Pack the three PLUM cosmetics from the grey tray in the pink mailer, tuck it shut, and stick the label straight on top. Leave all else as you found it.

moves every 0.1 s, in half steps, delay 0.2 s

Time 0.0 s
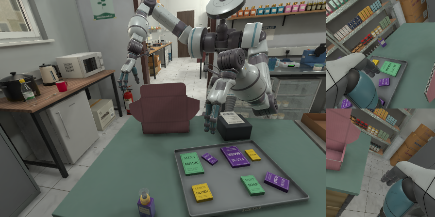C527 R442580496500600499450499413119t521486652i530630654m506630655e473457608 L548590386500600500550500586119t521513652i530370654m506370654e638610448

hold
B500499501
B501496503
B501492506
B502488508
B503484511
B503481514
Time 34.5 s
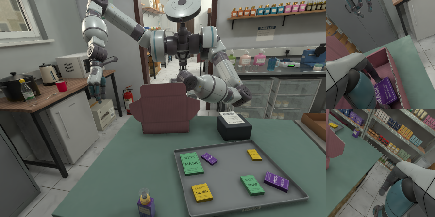C527 R411580443500600499491499400015t521533653i523583655m509554593e393457557 L496616433500600501599500516042t522485653i522401654m509444579e615607478

Lt500501500
Li500499500
Lt500503500i500497500
Lt500505500i500494500m500501504
Lt500504500m500500507
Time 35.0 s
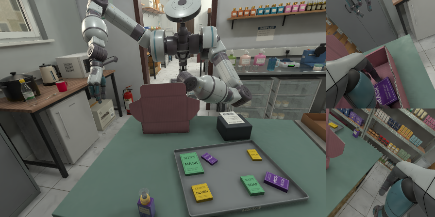C527 R411581443500600499491499400015t521533653i523583655m509554593e393457557 L496617433500600501599500516045t521487653i521399655m509444579e616607479

Lt500501500m500500507
Lm500500507
Lm500501506
Lm500501505
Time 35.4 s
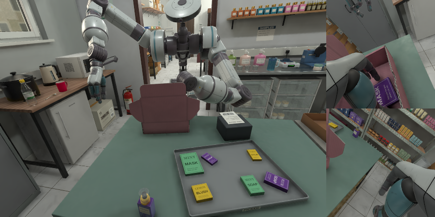C527 R411581443500600499491499400015t521533653i523583655m509554593e393457557 L496617433500600501599500516051t521491653i521394655m509445585e616607479

hold
Lm500500502
L500498500t500497500i500502500
L503488500t500494500i500505500
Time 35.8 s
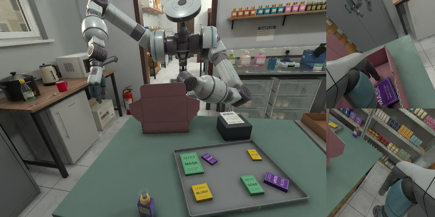C527 R411581443500600499491499400015t521533653i523583655m509554593e393457557 L496617433500600501599500516050t521490653i521394655m509446592e616607479

L506472500t500494500i500505500
L517448501t500495500i500505500
L530430501t500499500i500502500
L547418500t500495500i500505500m500500498
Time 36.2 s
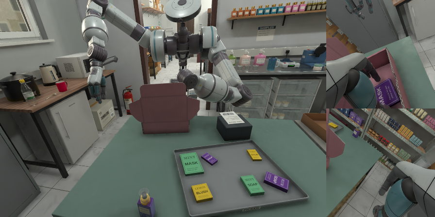C527 R411581443500600499491499400015t521533653i523583655m509554593e393457557 L497613433500600501599500516043t521485653i521398655m509446593e616606478

L560414496t500498500i500502500m499500500
L567416496t500497500i500503500
L573418490t500501500i500499500m500500501
L575422486500498500500i500499500
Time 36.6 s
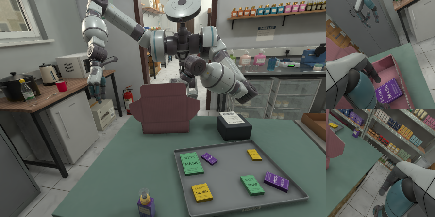C527 R411581443500600499491499400015t521533653i523583655m509554593e393457557 L507596433500600500599500516037t521481653i522402655m508446592e621599474

L578426481500496500500
L580432474502492499500
L581436468502488499500
L582444457502484499500
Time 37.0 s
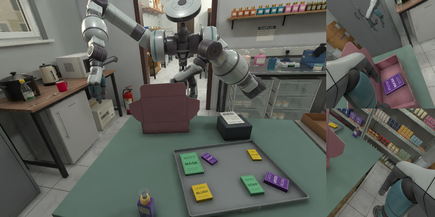C527 R411581443500600499491499400015t521533653i523583655m509554593e393457557 L523579430499600500598501518038t521482653i522402655m509446593e631591473

L582454449502482499500
L580464440502482499500
L578474431500482500500
L572488421500480500500
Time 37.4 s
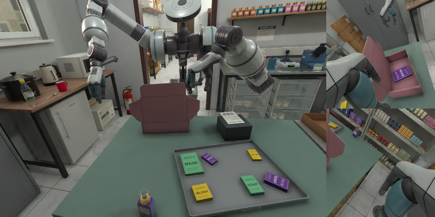C527 R411580443500600499491499400015t521533653i523583655m509554593e393457557 L538569422499600500596500528038t521482653i522402655m509446593e640583473

L567500415499478498500
L560514413499478498500
L554522409499478498500
L549532409499480498500
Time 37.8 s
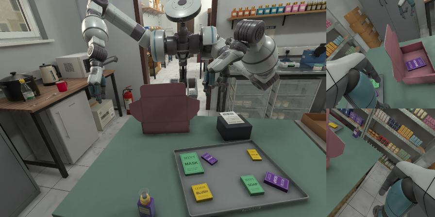C527 R411580443500600499491499400015t521533653i523583655m509554593e393457557 L555566404499600501590500543038t521482653i522402655m509446593e646579474

L545538407499480498500
L540544408497478500500
L537546408496478498500
L536550409497480497500
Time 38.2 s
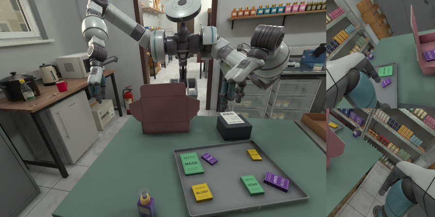C527 R411580443500600499491499400015t521533653i523583655m509554593e393457557 L566573385499600502583500556038t521482653i522402655m509446593e646577473

L534550411499480498500
L532554410497482500500
L532556410496482498500
L530558412496484498500
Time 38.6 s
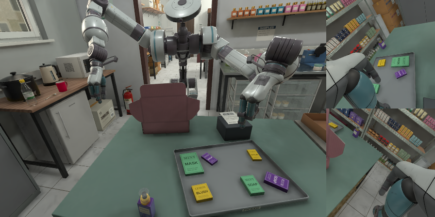C527 R411580443500600499491499400015t521533653i523583655m509554593e393457557 L574582366499600502574499568038t521482653i522402655m509446593e642577471

L529560413496486498500
L527564414496488498500
L525566418499492498500
L520568428
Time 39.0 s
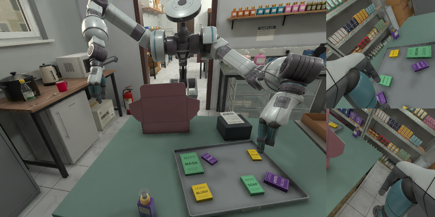C527 R411580443500600499491499400015t521533653i523583655m509554593e393457557 L581594347499600501566500575038t521482653i522402655m509446593e635575466

L516568442496498498500
L509556464
L504538483
L500518494
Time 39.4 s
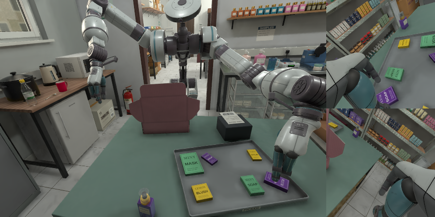C527 R411581443500600499491499400015t521533653i523583655m509554593e393457557 L585608334499600501564500577038t521482653i522402655m509446593e624571461

hold
hold
hold
hold
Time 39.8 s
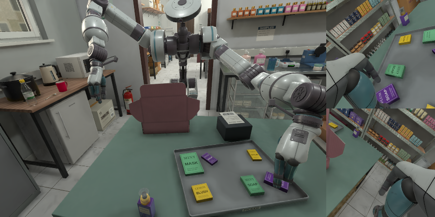C527 R411580443500600499491499400015t521533653i523583655m509554593e393457557 L585611332499600500564501577038t521482653i522402655m509446593e622571460

L500504500
L498508501
L497510503
L496510501
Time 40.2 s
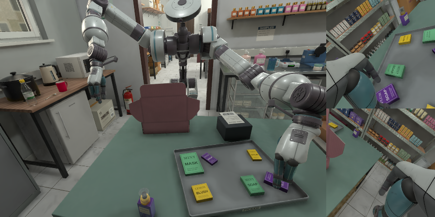C527 R411581443500600499491499400015t521533653i523583655m509554593e393457557 L585611332500600500564501577038t521482653i522402655m509446593e622572460

L498512501
L498512501
L498512501498502501500
L498510501
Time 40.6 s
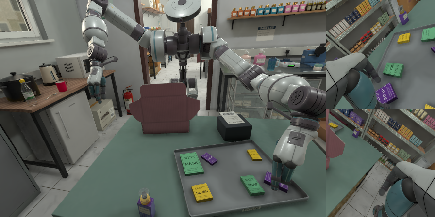C527 R411581443500600499491499400015t521533653i523583655m509554593e393457557 L585614333500600500564500577038t521482653i522402655m509446593e622573461

L500512500500500500500
L500512500
L500512500
L500512500
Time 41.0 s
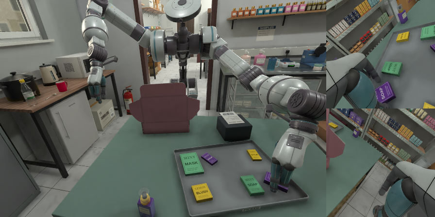C527 R411580443500600499491499400015t521533653i523583655m509554593e393457557 L585616333499600499564501577038t521482653i522402655m509446593e622574461

L500500500
hold
hold
hold
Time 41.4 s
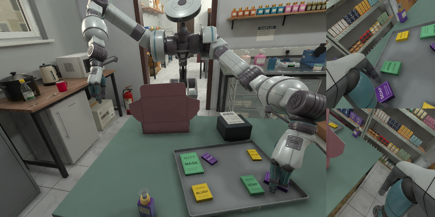C527 R411580443500600499491499400015t521533653i523583655m509554593e393457557 L584617333499600499564501577038t521483653i522402655m509446593e621574461

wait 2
Lt500499500i500501500
Lt500495500i500504500
L500502500i500505500
Li500505500
Lt500499500i500501500
